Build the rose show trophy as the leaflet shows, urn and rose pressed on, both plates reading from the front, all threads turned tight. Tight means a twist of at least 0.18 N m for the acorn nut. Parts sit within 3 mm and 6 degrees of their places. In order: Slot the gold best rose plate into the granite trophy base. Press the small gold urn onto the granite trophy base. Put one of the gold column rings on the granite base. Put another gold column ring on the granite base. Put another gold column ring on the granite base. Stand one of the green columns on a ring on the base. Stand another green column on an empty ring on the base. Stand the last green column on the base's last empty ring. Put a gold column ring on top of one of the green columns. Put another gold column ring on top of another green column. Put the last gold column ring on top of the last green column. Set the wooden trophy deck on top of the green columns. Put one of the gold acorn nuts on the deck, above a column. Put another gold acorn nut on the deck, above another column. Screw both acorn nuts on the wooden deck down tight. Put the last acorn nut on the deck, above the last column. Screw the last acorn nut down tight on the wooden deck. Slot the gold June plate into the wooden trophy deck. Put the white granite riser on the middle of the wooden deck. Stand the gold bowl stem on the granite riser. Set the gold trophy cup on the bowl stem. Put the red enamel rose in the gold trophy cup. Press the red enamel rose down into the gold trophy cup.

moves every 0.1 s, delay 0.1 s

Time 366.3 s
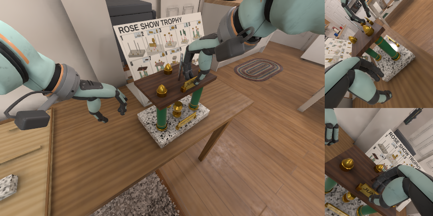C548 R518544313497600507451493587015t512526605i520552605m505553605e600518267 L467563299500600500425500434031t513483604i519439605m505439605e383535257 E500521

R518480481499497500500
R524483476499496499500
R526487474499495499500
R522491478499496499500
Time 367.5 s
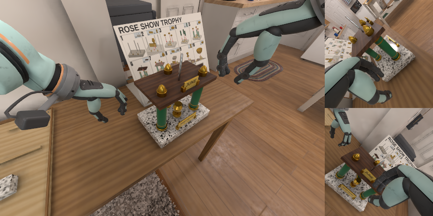C548 R532533299497600504443495582016t512525605i520554605m505554605e612516254 L467563299500600500425500434031t513483604i519439605m505439605e383535257 E500521

B502509529
B502513540
R497498499 B503516550
B503519559
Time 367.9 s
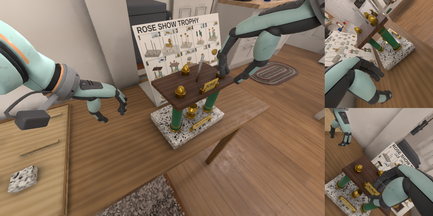C548 R532533299497600504443495582016t512525605i520554605m505554605e612516254 L467563299499600500425500434031t513483604i519439605m505439605e382535257 E500521

B503521566
B504522571
B504523574
B504524575
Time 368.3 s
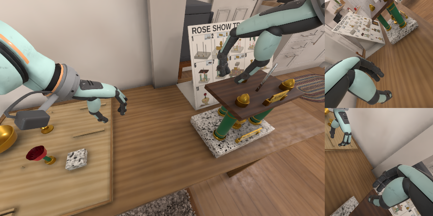C548 R532533299497600504443495582016t512525605i520554605m505554605e612516254 L467563299500600500425500434031t513483604i519439605m505439605e383535257 E500521

B504523574
B503522571
B503521566
B503519558
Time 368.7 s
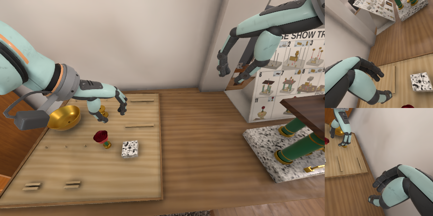C548 R532533299497600504443495582016t512525605i520554605m505554605e613516253 L467563299500600500425500434031t513483604i519439605m505439605e383534256 E500521

B503516550
B503512540
B502509529
L503498499500500500500 B501505518
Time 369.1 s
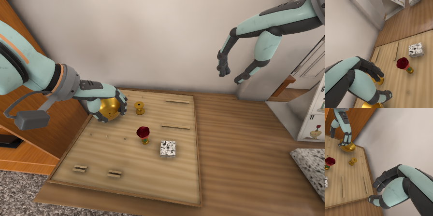C548 R532533299498600504443495582016t512525605i520554605m505554605e613516254 L468563299500600500425500434031t513483604i519439605m505439605e384535257 E500521

hold
hold
hold
hold
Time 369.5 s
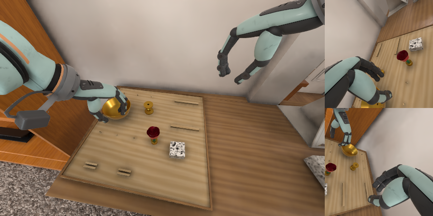C548 R532533299497600504443495582016t512525605i520554605m505554605e613516254 L468563299500600500425500434031t513483604i519439605m505439605e383535257 E500521

hold
hold
hold
Rt501499500i500501500m500501500 L506492497500497500500t500501500i500498500m500498500
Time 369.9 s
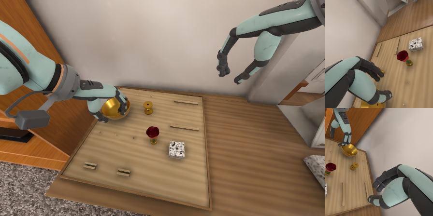C548 R532533299497600504443495582016t512525605i520554605m505554605e613516254 L468563299500600500425500434031t513483604i519439605m505439605e383535257 E500521

Rt501493500i500507500m500507500 L513487495500494500500t500507500i500493500m500493500
Rt500488500i500512500m500512500 L522496493500489500500t500512500i500488500m500488500
Rt500483500i500516500m500516500 L530507491500485500500t500514500i500487500m500487500
Ri500513500m500513500 L533512490501484500500
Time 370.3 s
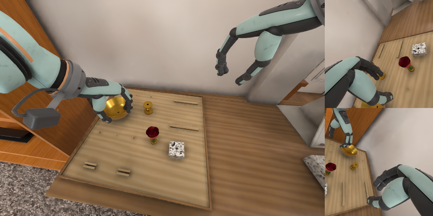C548 R532533299497600504443495582028t513520605i520560605m505560605e612516254 L473561297500600500431500427043t513488604i520433606m505433605e387532261 E500521

L533514490501483500500
Rt500496500 L533514490500483500500
L534513490500483500500
L534513489500483499500
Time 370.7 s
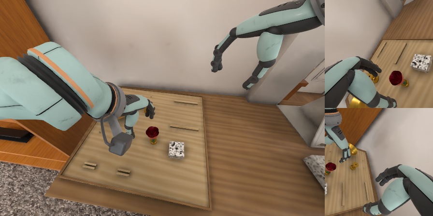C548 R532533299497600504443495582053t513507605i520572605m505572605e612516254 L488568293499600500452500412061t513498604i520424606m505424605e402529273 E500521

L533514489500483499500
L532514490501483500500
L531514490501484500500
L524515492500488499500
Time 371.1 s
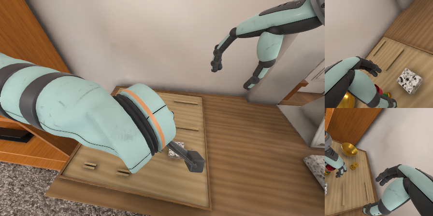C548 R532533299497600504443495582055t513506605i520573605m505573605e612516254 L503575289499600500477500403062t513498604i520424606m505424605e425522281 E500521

L515516494500492499500
L506509497
hold
hold
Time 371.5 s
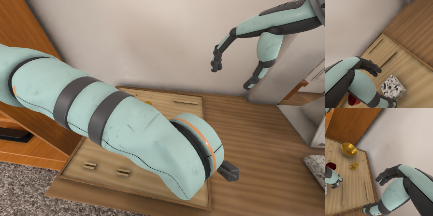C548 R532533299497600504443495582055t513506605i520573605m505573605e612516254 L510581287499600500490500401062t513498604i520424606m505424605e437521282 E500521

hold
L499499499
hold
hold
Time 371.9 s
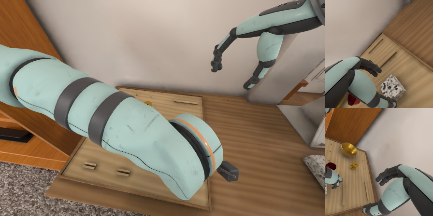C548 R532533299497600504443495582055t513506605i520573605m505573605e612516254 L510581287500600500490500401062t513498604i520424606m505424605e437521282 E500521

R498498499
hold
hold
hold
R490506504 L500506499t500494500i500504500m500505500
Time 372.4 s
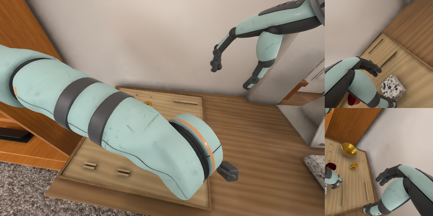C548 R532533299497600504443495582055t513506605i520573605m505573605e612516254 L510581287500600500490500401062t513498604i520424606m505424605e437521282 E500521

R480514510500499500500 L499513498
R472521517500498500500 L498516499t500494500i500504500m500505500
R466526520500498500500 L499514499t500495500i500504500m500505500
R464528521500498500500 L500507499t500495500i500504500m500505500
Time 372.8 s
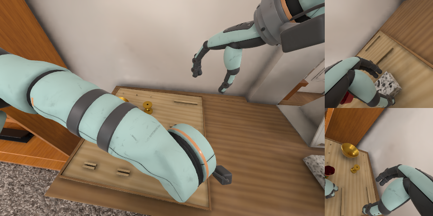C548 R523541305497600503442496581055t513506605i520573605m505573605e607518261 L510587287500600500490500401051t513492604i520428605m505429605e438525283 E500521

R464528521500498500500 L499501498t500495500i500504500m500505500
R464528521501498500500 L499499498t499496500i501504500m500505500
R464528521501498500500 Lt499496500i501505500m500505500e497507502
R464528521500498500500 Lt500501500i500505500m500499500
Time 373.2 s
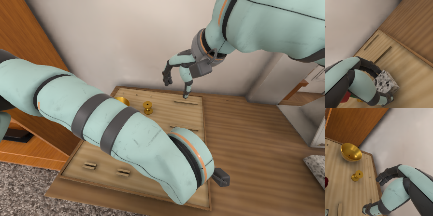C548 R507554315498600502439497579055t513506605i520573605m505573605e594523273 L510589287500600500490500401042t513488604i520433606m505434605e439526284 E500521

R463529521500498500500 Lt500501500i500502500
R464528521501498500500 Lt500493499i499503499m500503499
R466527520 Lt501484498i499506499m500508499
R475525514501499500500 Lt501479496i499509499m500510498
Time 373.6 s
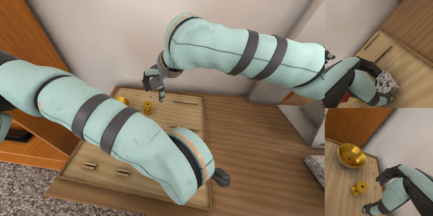C548 R491567324499600501436499577055t513506605i520573605m505573605e579531282 L510589287500600500490500401041t513488604i520435605m505434605e439527284 E500521

R486522508
R494512503 Lt501480496i499510498m500510497
L500496499
L500485499
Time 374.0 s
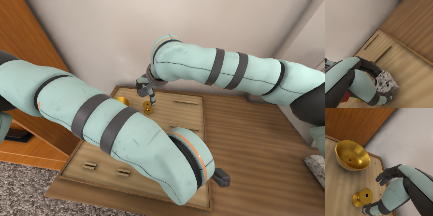C548 R485575328499600501436498577055t513506605i520573605m505573605e571537285 L510589287500600500490500401038t513487604i520435605m505435605e439527284 E500521

R500498499 L499472499
L494459499500502500500
L485453500500505500500
L471459501500509500500e454494490
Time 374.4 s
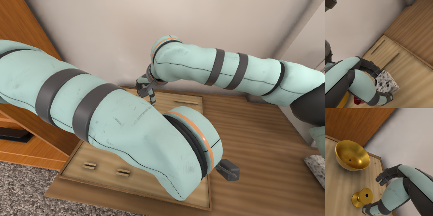C548 R485575328499600502436498577055t513506605i520573605m505573605e571538285 L508575287500600500487500401038t513487604i520435605m505435605e435519281 E500521

L459468501500513500500e441508488
L452476502500516500500
L449481502500517501500
L448482502500517501500
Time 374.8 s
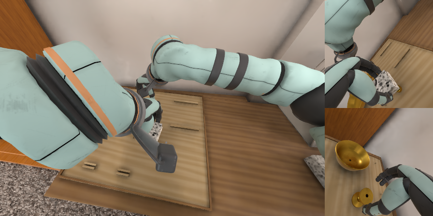C548 R485575328499600501436498577055t513506605i520573605m505573605e571538285 L490562287501600500467500406038t513487604i520435605m505435605e411519274 E500521

L450482503499516500500
L458485502499514501500
L468489501500511501500
L483494501
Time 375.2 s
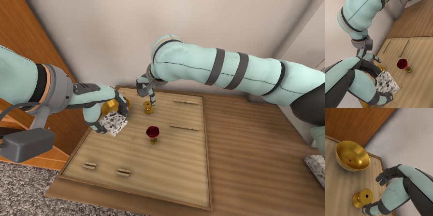C548 R486575328499600502436498577055t513506605i520573605m505573605e572538285 L470556289500600500446500416038t513487604i520435605m505435605e387525258 E500521

hold
L501498499
hold
hold
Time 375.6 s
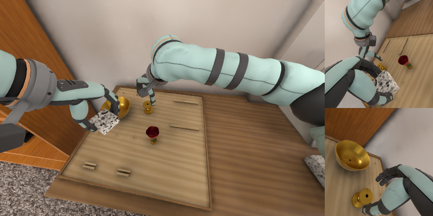C548 R485575328499600502436498577055t513506605i520573605m505573605e571538285 L467555289500600500444500417038t513487604i520435605m505435605e383526253 E500521

hold
R501498499
R502498499
hold
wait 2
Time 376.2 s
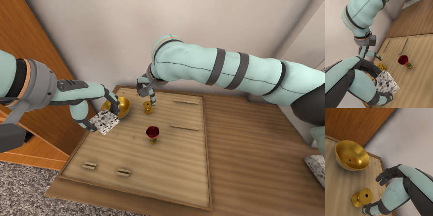C548 R486575328499600502436498577055t513506605i520573605m505573605e572538285 L467555289500600500444500417038t513487604i520435605m505435605e383526253 E500521

R500505499t500505499i500494500m500495500
R500513499t500505499
R501515499t500505500m500495500
R501514499t500505500i500495500m500495500
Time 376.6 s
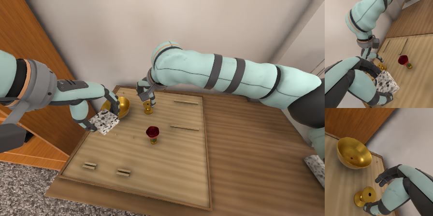C548 R486579328499600502436498577046t513510604i520568605m505569605e572539285 L467555289500600500444500417038t513487604i520435605m505435605e383526254 E500521

R500507499t500505500i500495500m500495500
R500501498t500504500i500495500m500495500
Rt500504500i500496500m500496500
Rt500504500i500496500m500496500
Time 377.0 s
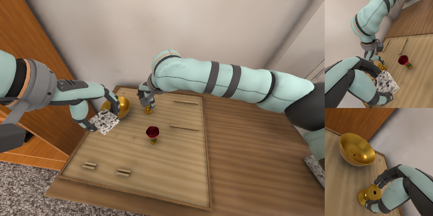C548 R486582328499600502436498577035t513515604i520562605m505563605e572542285 L467555289500600500444500417038t513487604i520435605m505435605e383526253 E500521

Ri500496500m500496500
Rt500501500i500496500m500496500
Rt500502500i500499500m500499500
R501496499t500508499i500498499m500498499
R502486499t501514498i500496499m500496499
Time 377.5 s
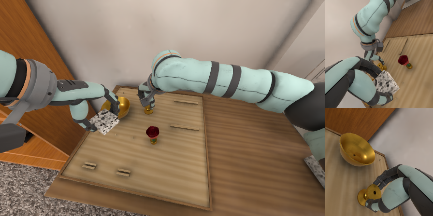C548 R486582328499600502436498577031t513516604i520559605m505560605e572542285 L467555289500600500444500417038t513487604i520435605m505435605e383526253 E500521

R505474498t501514497i499495499m500495498
R516465495t501514497i499493499m500493498
R527460493i499491498
R532458493500501501500 Lt502480496i500509499m499510498
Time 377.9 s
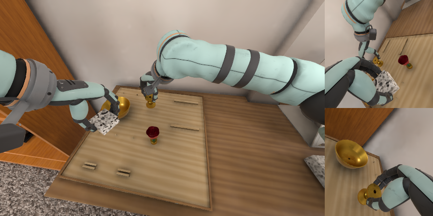C548 R490571327499600502436498577028t513519604i520560605m505560605e575537284 L467555289500600500444500417038t513487604i520435605m505435605e383526253 E500521

R533459493m500493498
R532458493500501500500
R532459493
R533458493500501499500e519480485
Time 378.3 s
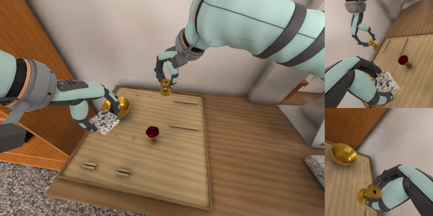C548 R504553324498600503437496578028t513519604i520559605m505559605e586528279 L467555289500600500444500417038t513487604i520435605m505435605e383526253 E500521

R533458493499502499500e516480485
R532458493e515484486
R532458493500501500500e513484485
R532459493500501500500e512485485
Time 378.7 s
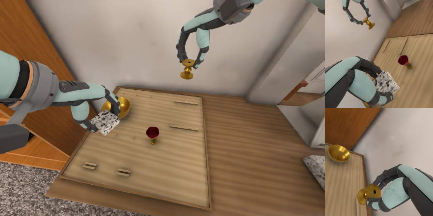C548 R518536322498600502438497579028t513519604i520559605m505559605e594520272 L467556289500600500444500417038t513487604i520435605m505435605e383526254 E500521

R531460493e509489488
R526466494500501499500e505490491
R519475495
R511485497500501500500
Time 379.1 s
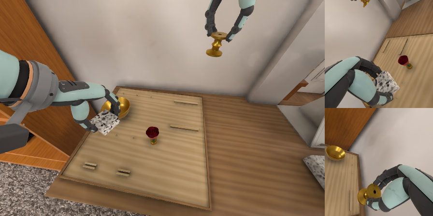C548 R531520320498600503440497580028t513519604i520559605m505559605e599514265 L467556289500600500444500417038t513487604i520435605m505435605e383526254 E500521

hold
hold
hold
hold
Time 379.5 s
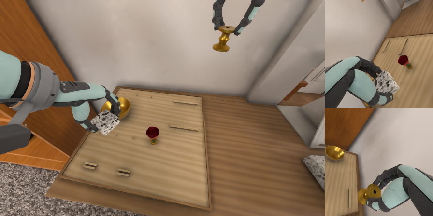C548 R532518319498600502440497580028t513519604i520559605m505559605e600512264 L467556289500600500444500417038t513487604i520435605m505435605e383526254 E500521

hold
L500498499 B500497497
B500489487
B499478473
B498467459
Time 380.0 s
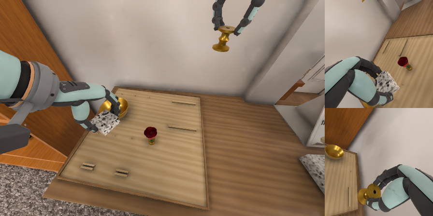C548 R533518319499600502440497580028t513519604i520559605m505559605e602512264 L468556290501600500444500417038t513487604i520435605m505435605e385526254 E500521

B497457448
B496450439
R501498497500500500500 B495445433
B494442429
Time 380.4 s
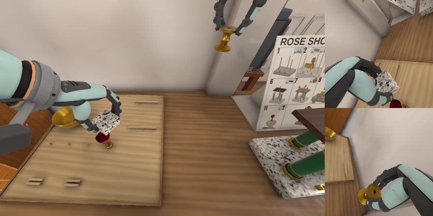C548 R533518319498600502440497580028t513519604i520559605m505559605e601512263 L468556289500600500444500417038t513487604i520435605m505435605e384526254 E500521

B494442429
B495445433
B496450439
R497498499 B497457447
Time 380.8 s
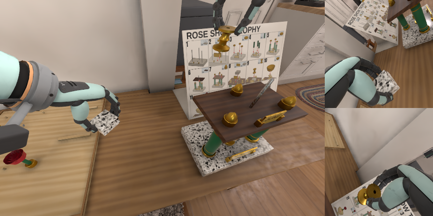C548 R532518319498600502440497580028t513519604i520559605m505559605e599512264 L467556289500600500444500417038t513487604i520435605m505435605e382526253 E500521

B498467459
Rt502513497 B499478472
B499489486
hold
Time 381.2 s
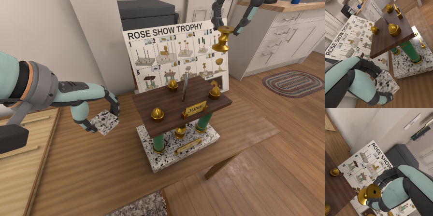C548 R532519319498600502440497580028t513519604i520559605m505559605e598512264 L467556289499600500444500417038t513487604i520435605m505435605e381526253 E500521

hold
hold
hold
Lt500480496m500510497
